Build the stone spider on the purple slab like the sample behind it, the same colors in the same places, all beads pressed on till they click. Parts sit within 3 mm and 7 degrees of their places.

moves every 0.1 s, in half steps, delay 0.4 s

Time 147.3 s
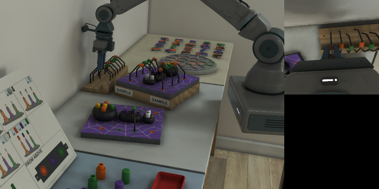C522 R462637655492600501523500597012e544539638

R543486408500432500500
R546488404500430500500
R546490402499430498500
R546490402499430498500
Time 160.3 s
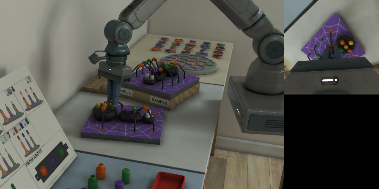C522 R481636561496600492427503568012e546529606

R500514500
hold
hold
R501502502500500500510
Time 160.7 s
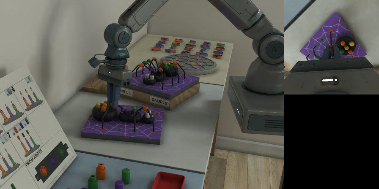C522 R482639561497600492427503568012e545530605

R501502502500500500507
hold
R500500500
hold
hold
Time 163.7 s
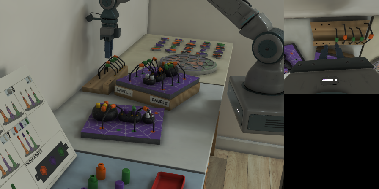C522 R469627668501600499520501598024e548537643

R499506498
R499504498
R500502500500502500500
hold
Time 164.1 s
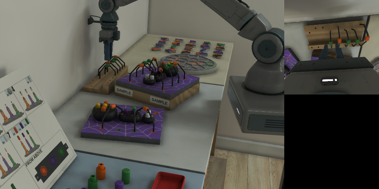C522 R468632672501600499524500597024e546541646

hold
R499512498
R498524496
R498534496
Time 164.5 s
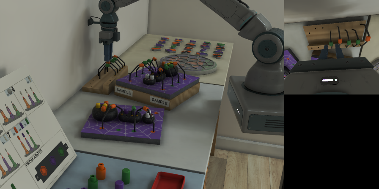C522 R468632672501600500524500597024e546542646

R499532498
R500524500
R500516500
hold
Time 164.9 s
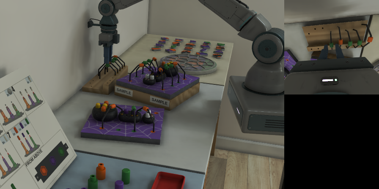C522 R468636671501600499524500597024e545543646

hold
R500498500500502500476
hold
hold
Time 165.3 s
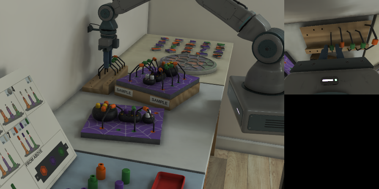C522 R468640671501600499524500597024e544545646

hold
hold
hold
R500492500
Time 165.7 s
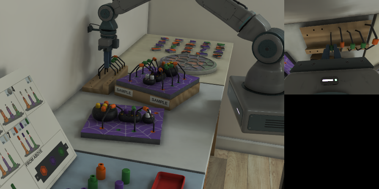C522 R468640671501600499525500597012e544545646

R500482500
R500468500
R502460495500498500500
R505454477500490500500
R510454451500482500500
R517458415500468500500
R522464390499458498500
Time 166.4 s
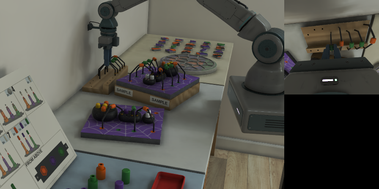C522 R468637671501600500525500597012e544544646

R525468375499452498500e530446459
R526470372500450500500e529450461
R526470369500450500500
R526468369500450500500
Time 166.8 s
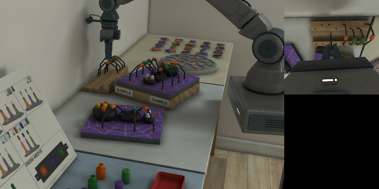C522 R470628663501600500514500599012e548536641

R525468370499450498500
R525468370497450499500
R526470369497450499500
R526470369499450498500
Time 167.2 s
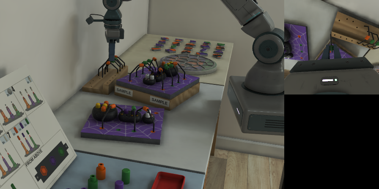C522 R475622637501600500480500598012e554525633

R525470370500450500500
R525474367500450500500
R525484367498448501500
R525498367499448498500
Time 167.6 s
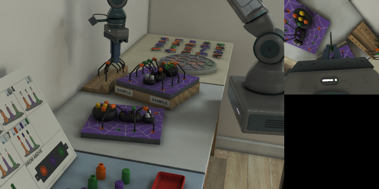C522 R480616611501600499447501585012e558519624

R525524375499452498500
R523548385499456498500e467528465
R518572412498466501500e461534474
R510584444498478501500
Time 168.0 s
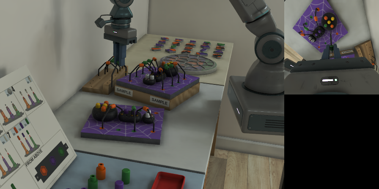C522 R485611585501600500421501561012e559516615

R505578472500490500500
R503562489500496500500
R501540497
R500524500
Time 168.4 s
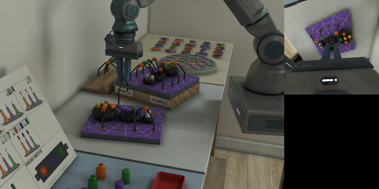C522 R490619563502600500406502535012e553521608

R500514500
hold
R501502502
hold
